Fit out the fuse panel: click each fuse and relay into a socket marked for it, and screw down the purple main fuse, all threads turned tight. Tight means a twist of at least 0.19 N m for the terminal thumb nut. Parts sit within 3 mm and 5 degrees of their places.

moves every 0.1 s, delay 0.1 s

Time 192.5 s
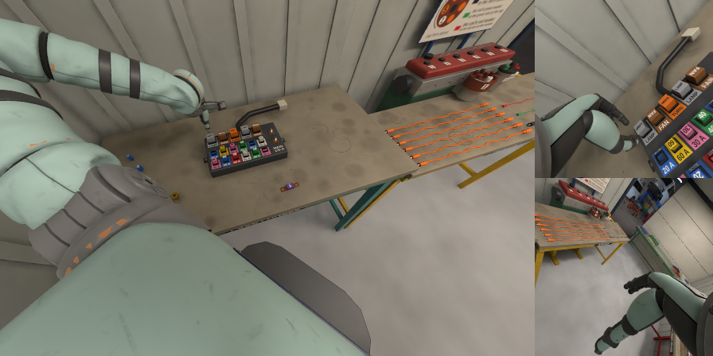C557 R645548234500600500586500550081t513490603i518589604m503590605e592505154 L447599369499600500530501405012t513478605i513444605m506463562e399517312

hold
hold
hold
hold
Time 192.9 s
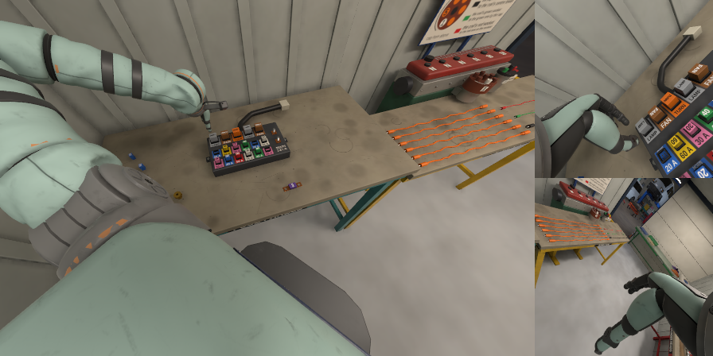C557 R647548234500600500586500550081t513490603i518589604m503590605e595506155 L448599370500600500530500405012t513478605i513444605m506463562e401518313

hold
hold
L487504498500493500500t500502500i500498500
L478509499500486500500t500506500i500493500
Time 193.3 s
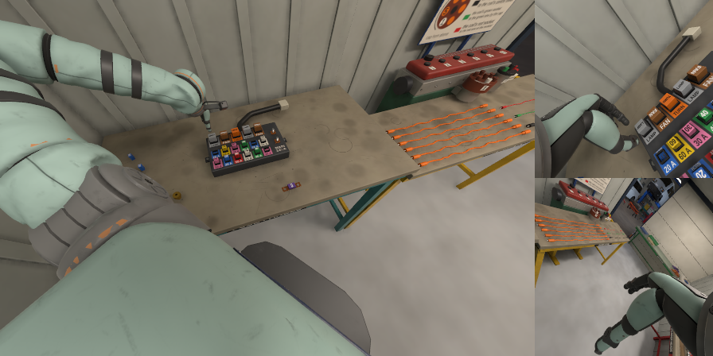C557 R646548234500600500586500550081t513490603i518589604m503590605e595506155 L448599370500600500532500405012t513478605i513444605m506463562e400518313

L475511499500484500500t500506500
L473512498500483500500
L472512499500482500500
L472513499500482500500
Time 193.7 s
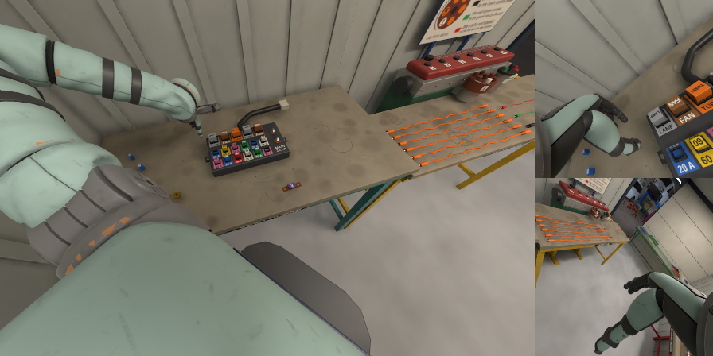C557 R646548234500600500586500550081t513490603i518589604m503590605e595506155 L436605369500600500555500416021t513483605i513437605m506463562e400518313

L472512498500482501500
L471510498500482501500
L471508498500482500500
L470508498500482500500
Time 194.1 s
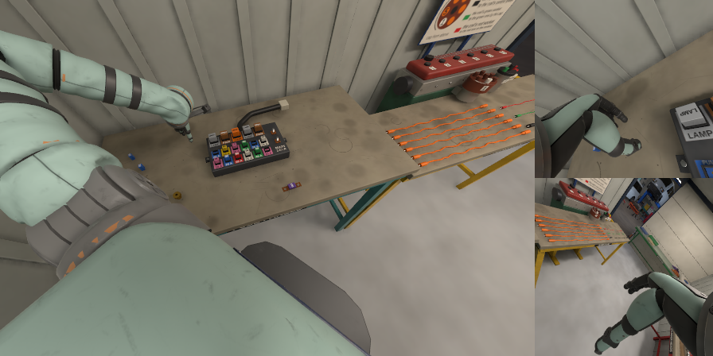C557 R647548234500600500586500550081t513490603i518589604m503590605e595506155 L424611369500600500576500435021t513484605i513437605m506463562e400520314

L470506498500482500500
L470505498500482501500
L469505498500482501500
L470504498500482500500
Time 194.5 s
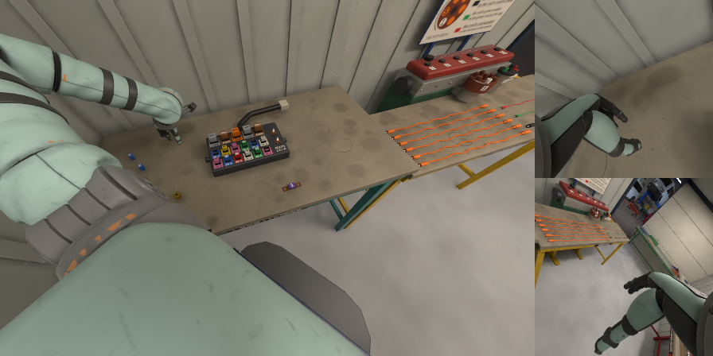C557 R646548234500600500586500550081t513490603i518589604m503590605e595506155 L410614368500600500591500459021t513484605i513437605m506463562e399520314

L470504499500482500500
L470504499500483501500
L470504498500483501500
L470504498501482500500
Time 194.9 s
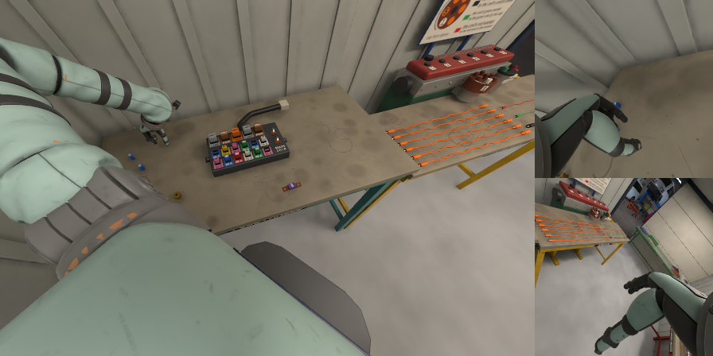C557 R647548234500600500586500550081t513490603i518589604m503590605e595506155 L396617368500600500599500485021t513484605i513437605m506463562e399522314

L470505498501482500500
L470505498500482501500
L470504498500482501500
L470504499500483500500
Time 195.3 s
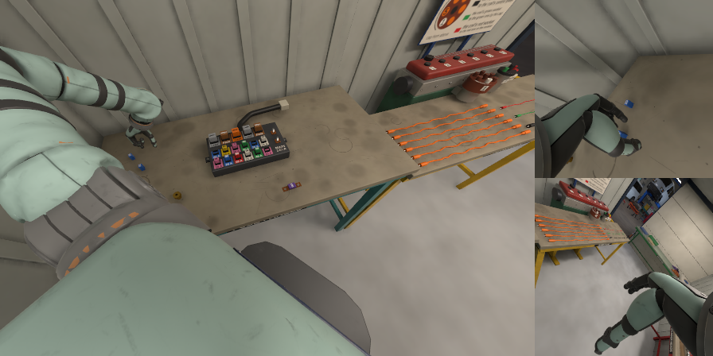C557 R647548234500600500586500550081t513490603i518589604m503590605e595506155 L383620367500600500599500514021t513484605i513437605m506463562e398526315

L470504498500483500500
L470504498500482501500
L470504498500482501500
L470504499501483501500
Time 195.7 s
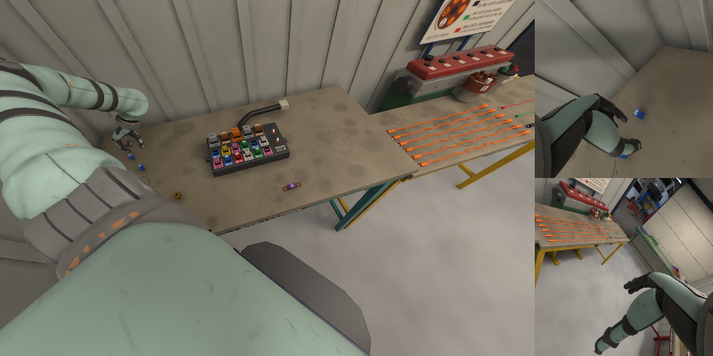C557 R647548234500600500586500550081t513490603i518589604m503590605e595506155 L369622367500600500591500540021t513484605i513437605m506463562e397533316

L474504499501485501500
L480502498500488500500
L489500499500493500500
L497499499
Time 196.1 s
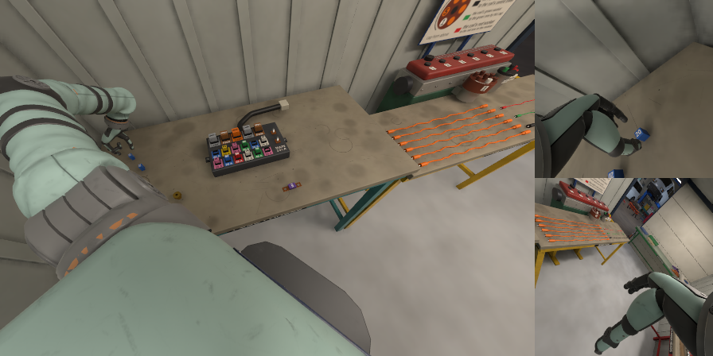C557 R647548234500600500586500550081t513490603i518589604m503590605e595506155 L359624366501600500581499559021t513484605i513437605m506463562e397543318

hold
hold
hold
hold
hold
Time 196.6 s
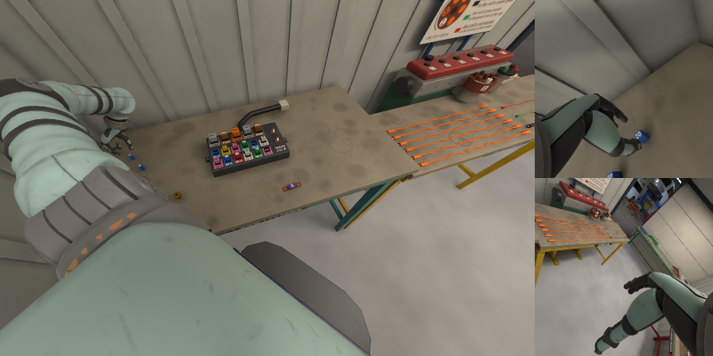C557 R647548234500600500586500550081t513490603i518589604m503590605e595506155 L358625366500600500580500559021t513484605i513437605m506463562e397544318

L501498500
hold
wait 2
L501507498500502500500t500493500i499504500
L501515498500505500500
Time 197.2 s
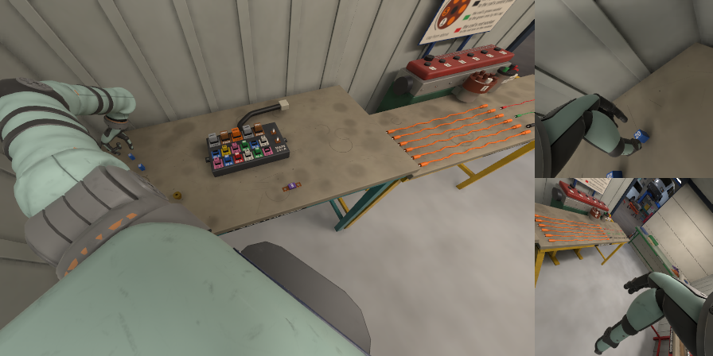C557 R647548234500600500586500550081t513490603i518589604m503590605e595506155 L359624367500600500580500559021t513484605i513437605m506463562e397544318

L501514499i500504500
L501510499t500495500i500504500
L500504499t500496500i500504500
Lt500496500i500504500
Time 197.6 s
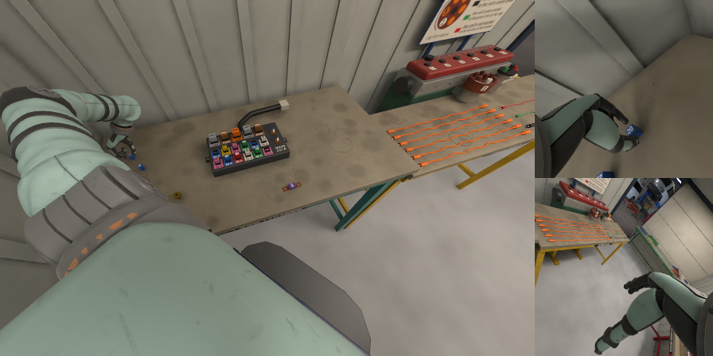C557 R647548234500600500586500550081t513490603i518589604m503590605e595506155 L359631366500600500583500556012t513477605i513441605m506463562e397548318

Lt500495500i500505500
Lt500495500
Lt500495500i501505500
Lt500495500i501505500
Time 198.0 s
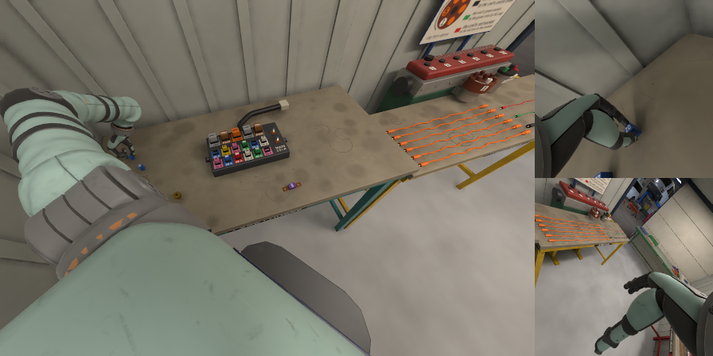C557 R647548234500600500586500550081t513490603i518589604m503590605e595506155 L359631366500600500583500556004t513471605i513447605m506463562e397548318

Lt500498499i500502499
Lt501493497i501506498m500500499
Lt501488495i502511496m500500497
L500497499t501486495i502512496
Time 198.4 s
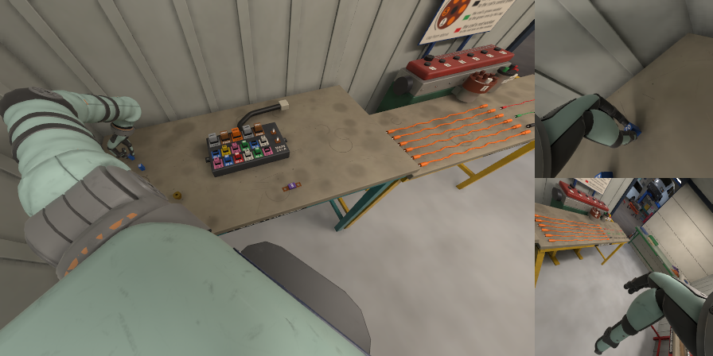C557 R647548234500600500586500550081t513490603i518589604m503590605e595506155 L359631366500600500583500556002t513470605i513448605m506463562e397548318

L500489499i502513496m500500497
L501479499500501500500t501488496m500500497
L505469500500504500500
L512464500500509500500m500500497
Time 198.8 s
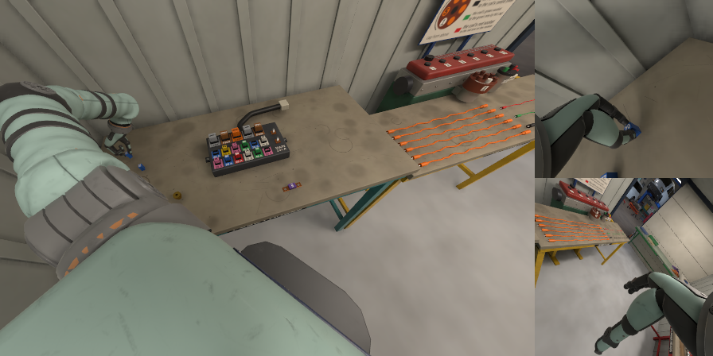C557 R647548234500600500586500550081t513490603i518589604m503590605e595506155 L359627366500600500583500555000t513469604i514449605m506463558e397544318

L525471500500514500500
L537482501500517500500
L543489502500518500500m500500498
L545493503500518500500
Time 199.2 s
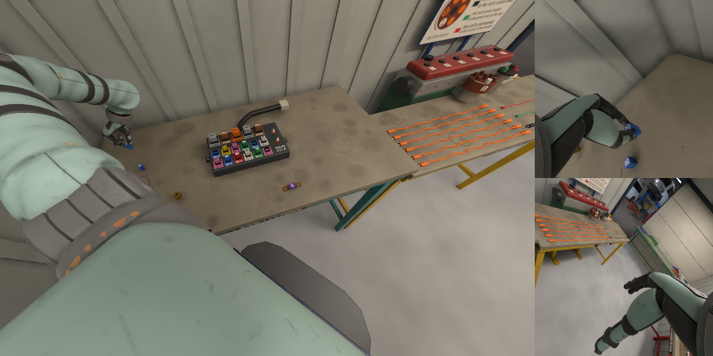C557 R647548234500600500586500550081t513490603i518589604m503590605e595506155 L369616367499600501593500538000t513469604i514449605m506463555e397529315

L545494503500518499500
L545494502499518499500
L544494502499518499500
L544495502500518499500
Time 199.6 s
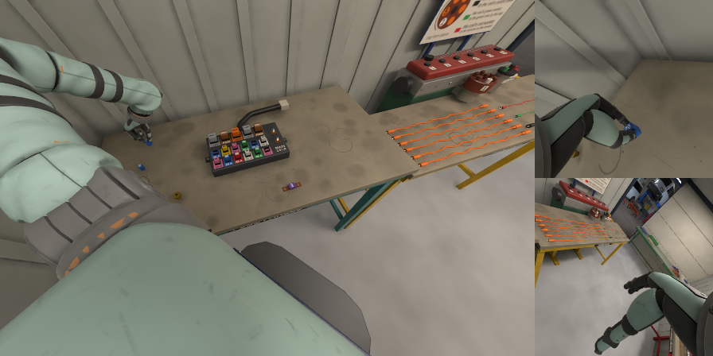C557 R646548234500600500586500550081t513490603i518589604m503590605e595506155 L389613368499600500599501510000t513469604i514449605m506463554e399523314

L544495502500518499500
L544495502500519500500t502488495m500499499
L544495503500519500500
L544495502500518499500
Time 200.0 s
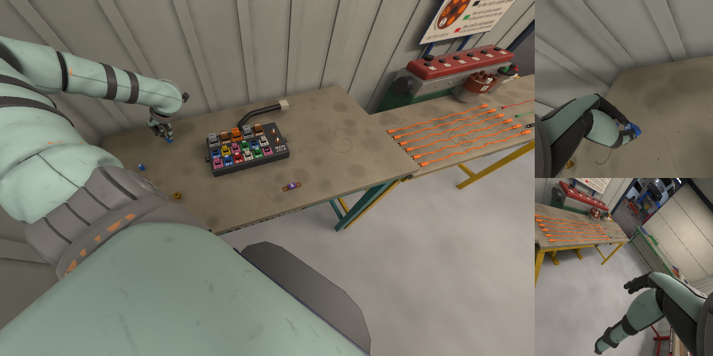C557 R646548234500600500586500550081t513490603i518589604m503590605e595506155 L409611370499600500598501481000t513469604i514449605m506463554e399524315

L544496502500518499500
L544498502500518499500
L544499502500518500500
L544498502500518500500
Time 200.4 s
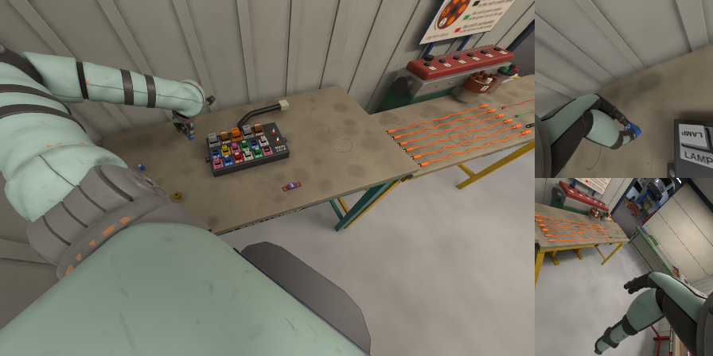C557 R646548234500600500586500550081t513490603i518589604m503590605e595506155 L429610371500600500589500454001t513469604i514449605m506462553e399532319

L544499502500518499500
L544499502500518499500
L544499502500519499500
L544499502500519499500
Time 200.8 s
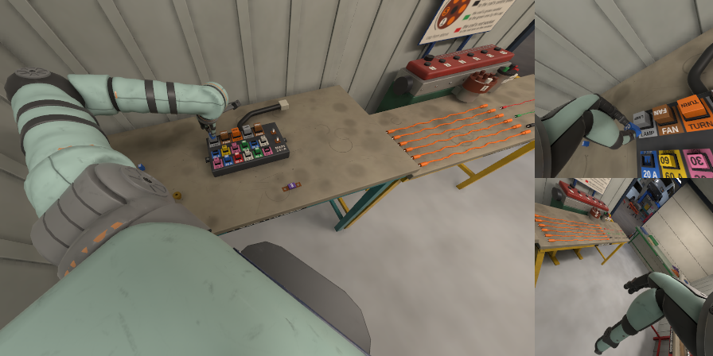C557 R646548234500600500586500550081t513490603i518589604m503590605e595506155 L449610372500600500573500431001t513469604i514449605m506462553e402545324

L544499502500518500500t503488496i501512495
L543499502501518500500
L541500502501517499500
L538502501500516499500
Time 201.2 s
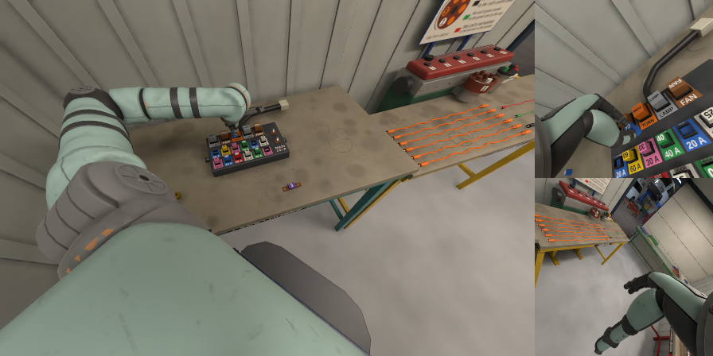C557 R646548234500600500586500550081t513490603i518589604m503590605e595506155 L469610374499600500550500414001t514469604i513449605m506462553e410556331

L530505500500513499500
L519507500500510499500
L509504500
hold
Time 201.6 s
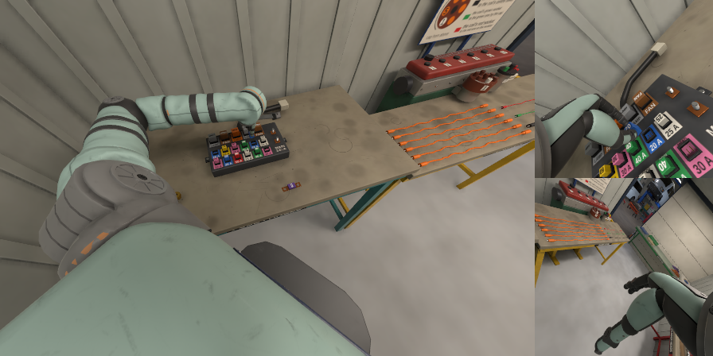C557 R646548234500600500586500550081t513490603i518589604m503590605e595506155 L483613374500600500532500405001t515469604i513449605m506462553e417564334

L499499499t500487496
hold
L499499499500501500500
hold
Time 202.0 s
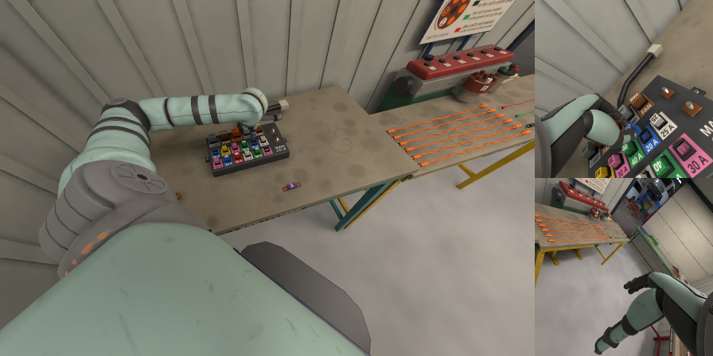C557 R646548234500600500586500550081t513490603i518589604m503590605e595506155 L484613374500600500531500405001t515469604i513449605m506462553e418564334

L499500499501502500500
L499503499502506500500
L499505499502508501500
L498506499501509501500
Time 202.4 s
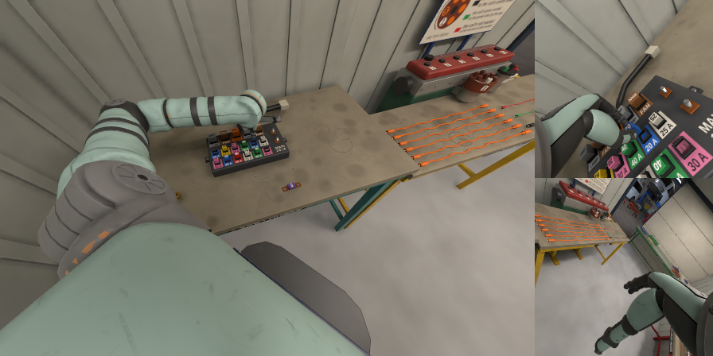C557 R646548234500600500586500550081t513490603i518589604m503590605e595506155 L483614374500600501526501403001t515469604i513449605m506462553e416565333

L499506499501507500500
L499507499501503500500
L499506499t499488495
L499504499
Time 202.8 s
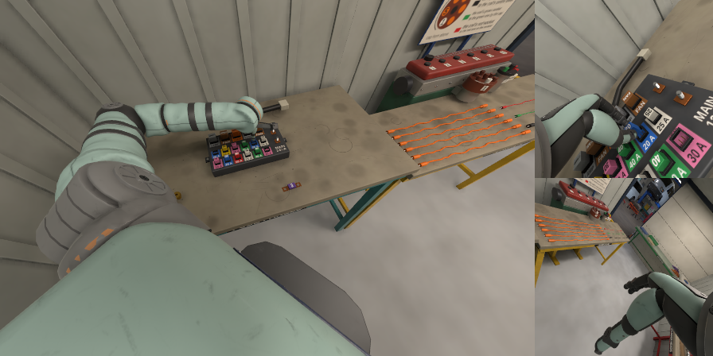C557 R646548234500600500586500550081t513490603i518589604m503590605e595506155 L483618374499600503516503401001t515469604i513449605m506462553e415566332

L499504499
L499504499
L499503499
hold
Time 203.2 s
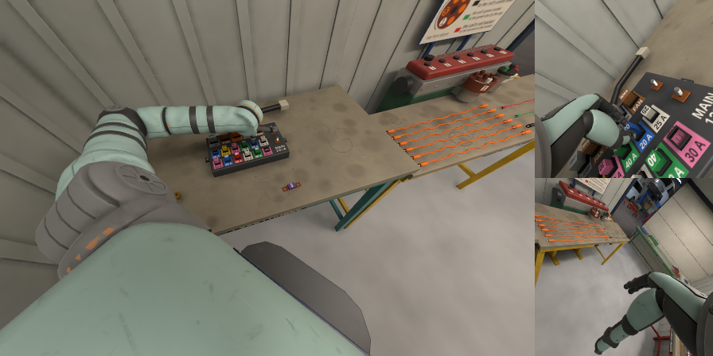C557 R646548234500600500586500550081t513490603i518589604m503590605e595506155 L483620374499600503516503401001t513469604i513449605m506462553e415567332

hold
hold
L500497499
L499492499
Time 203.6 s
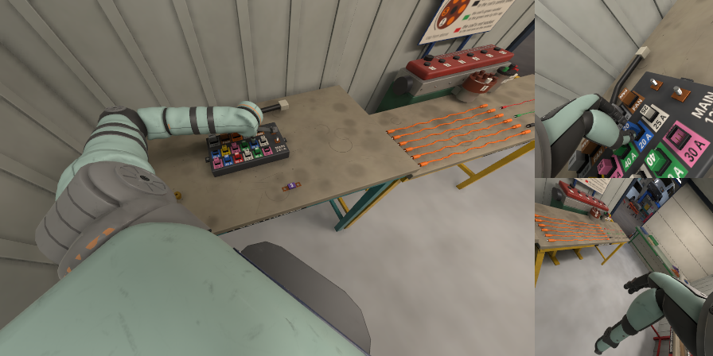C557 R646548234500600500586500550081t513490603i518589604m503590605e595506155 L483620375499600503516503401001t513469604i513449605m506462553e415567332

L499486499
L499483500
L500486499
L500491499
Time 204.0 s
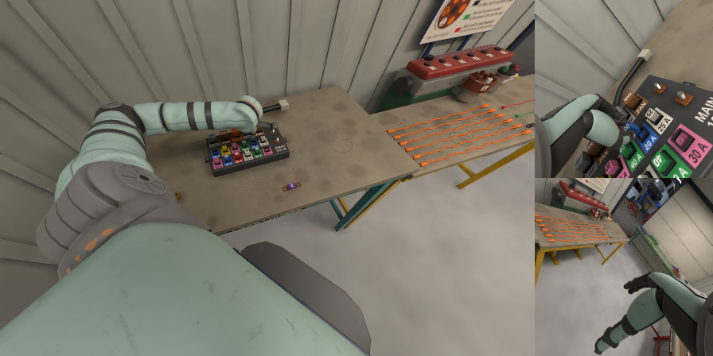C557 R646548234500600500586500550081t513490603i518589604m503590605e595506155 L483616374499600503517503401001t513469604i513449605m506462553e415565332

hold
L499498499
hold
hold
hold
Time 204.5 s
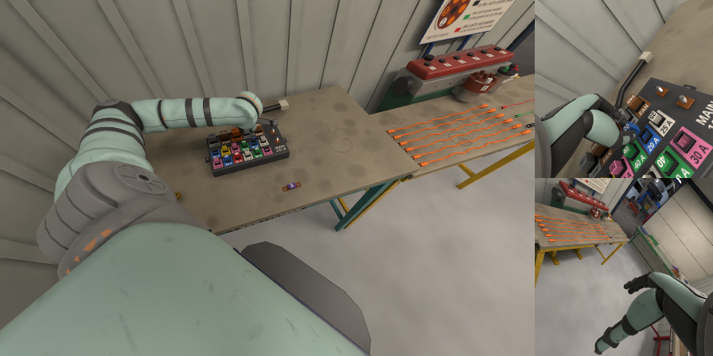C557 R646548234500600500586500550081t513490603i518589604m503590605e595506155 L483614374499600503516503401001t513469604i513449605m506462553e415564332

hold
hold
L498499500
hold
L499499499
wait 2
L501505499500494501500
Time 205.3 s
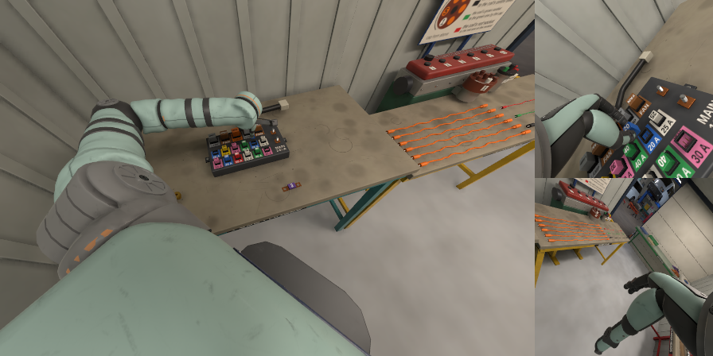C557 R646548234500600500586500550081t513490603i518589604m503590605e595506155 L483614374499600503516503401001t513469604i513449605m506462553e414563332

L501512499501489501500
L501511499501492501500
L500508499
L499505499
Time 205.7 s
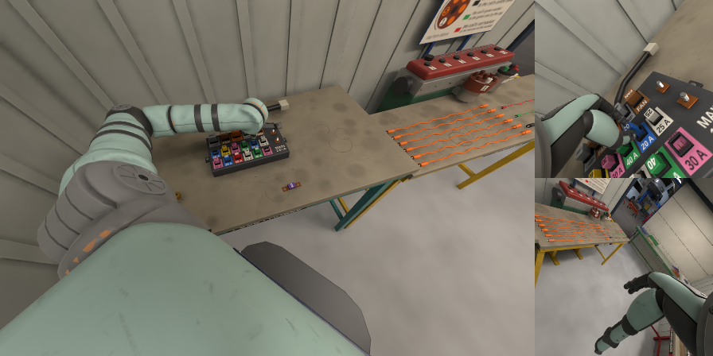C557 R646548234500600500586500550081t513490603i518589604m503590605e595506155 L483619374497600503527504404001t513469604i513449605m506462553e418568333

L499504499
L499504499
L499504499
hold
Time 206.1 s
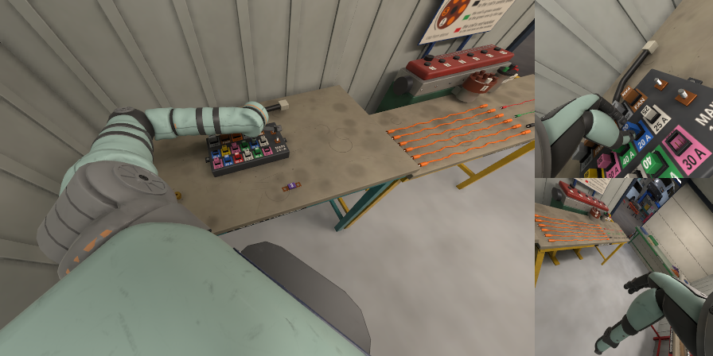C557 R646548234500600500586500550081t513490603i518589604m503590605e595506155 L483621374497600504527504404001t513469604i513449605m506462553e418569333

L500502500
Lt502488496
hold
Lt503485494i502515494
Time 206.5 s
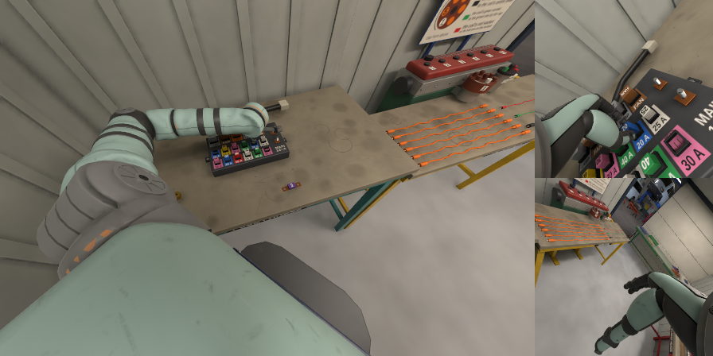C557 R646548234500600500586500550081t513490603i518589604m503590605e595506155 L483621375497600504527504404001t512469604i513449605m506462553e418570333

L500501499t505475488i505525488m500501501
L500502499t505469484i506529484
L500506499
L500509499i506530484m500500499
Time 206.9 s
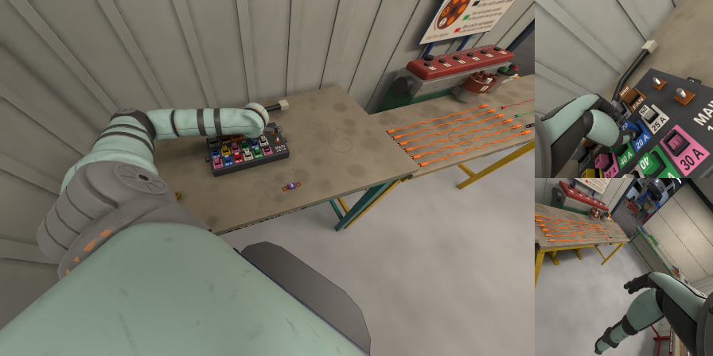C557 R646548234500600500586500550081t513490603i518589604m503590605e595506155 L484622374497600504527504404000t513468604i513449604m506463554e419570333

L499511499i506530483
L499512499m500499499
L499512500t504470483
L499511500
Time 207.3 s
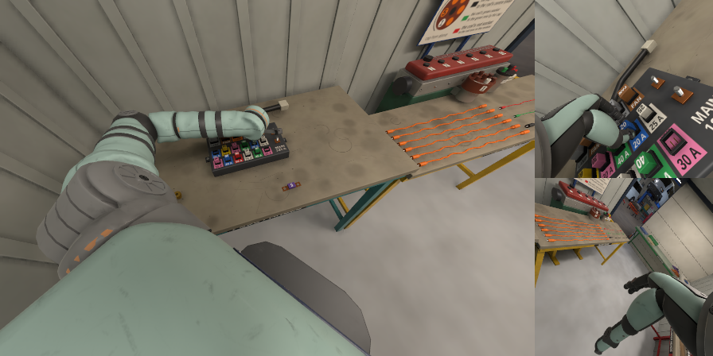C557 R646548234500600500586500550081t513490603i518589604m503590605e595506156 L484623375497600505527505404000t513467603i513449605m506462553e419571334

L499505500
L499500500
L499499500
hold
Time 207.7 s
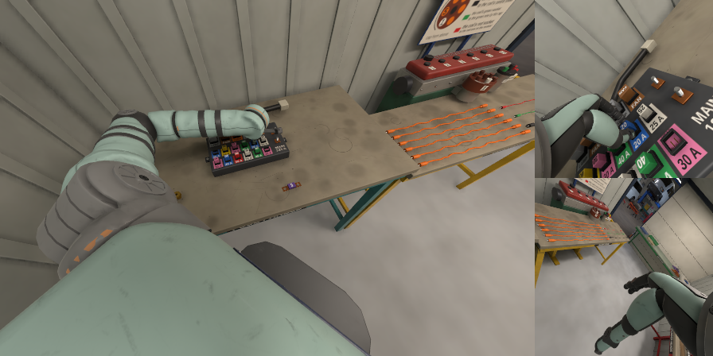C557 R646548234500600500586500550081t513490603i518589604m503590605e595506155 L484622374497600504527504404000t512467603i513449605m506462552e419571333

hold
Lt503477488i504524489
L499499500t501492497i501509497
Lt500501500i500499500
Lt500501500
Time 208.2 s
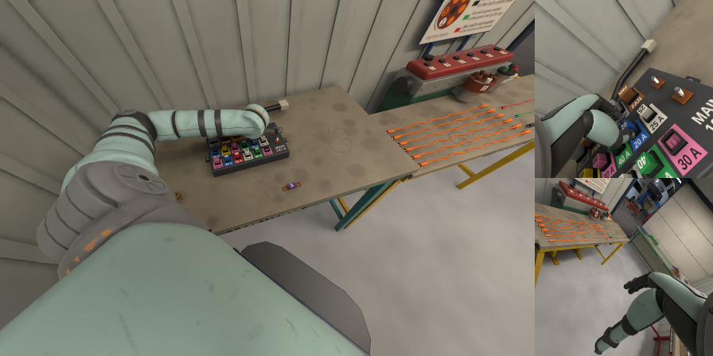C557 R646548234500600500586500550081t513490603i518589604m503590605e595506155 L484622374497600503527504404000t513468604i514448605m506462552e419570333

L499499499t500501500i500498500
L499498499t500501500i500498500
L499491499t500502500i500498500
L499485500500500499500e498488503
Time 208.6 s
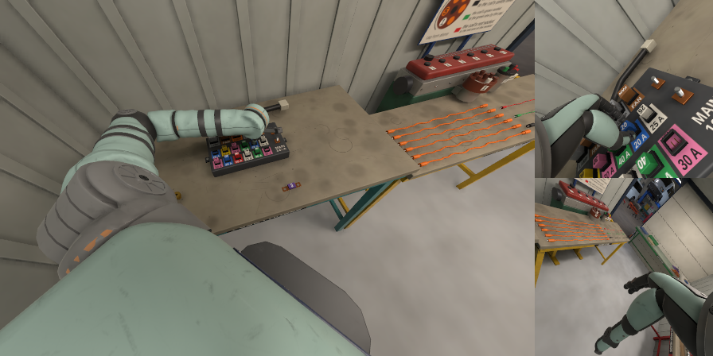C557 R646548234500600500586500550081t513490603i518589604m503590605e595506155 L484622374497600503527504404003t512470604i513446605m506462552e419570333

L498484500498500498500t500503500m500500501e497487502
L498486501497500498500t501505500i500501500m500501504e497490501
L499491501498500498500m500502506
L499497500499500499500m500501506
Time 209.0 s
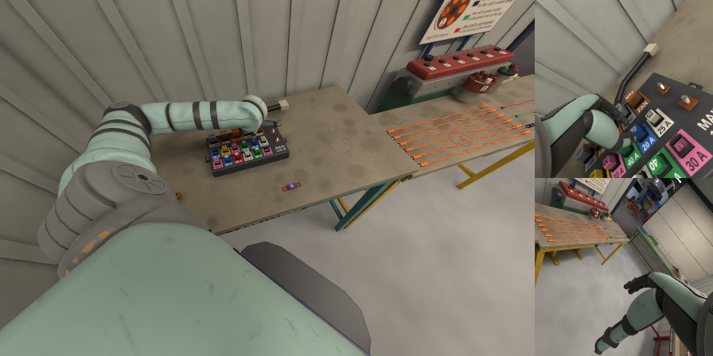C557 R646548234500600500586500550081t513490603i518589604m503590605e595506155 L483617375499600501527501404007t512473604i513445605m506462554e417566334

Lm500501504
Lm500501503
Lt500499500i500501500m499500503
Lt500497501i500503501
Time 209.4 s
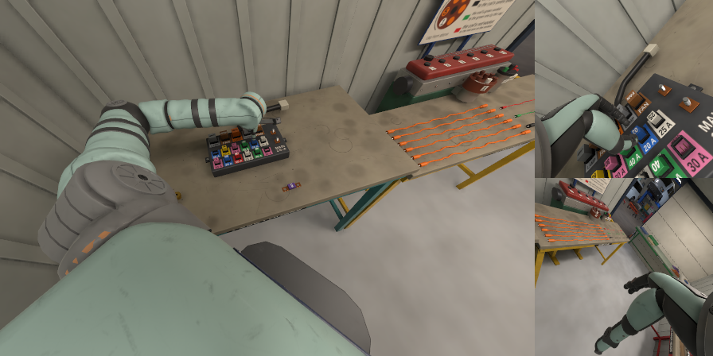C557 R646548234500600500586500550081t513490603i518589604m503590605e595506155 L483616375500600500527500404008t513476604i513445605m506464560e417565334

hold
Lt500496500i500505500
Lt499495500i500507500
Lt499495500i500507500
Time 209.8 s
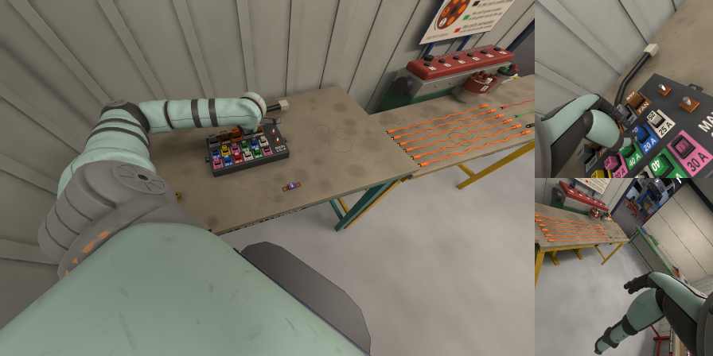C557 R646548234500600500586500550081t513490603i518589604m503590605e595506155 L483616375500600500527500404003t513472605i513450606m505464562e417565334

Lt500496500i501507499
Lt500495500i501506499
Lt500495500
Lt500497500i500501500
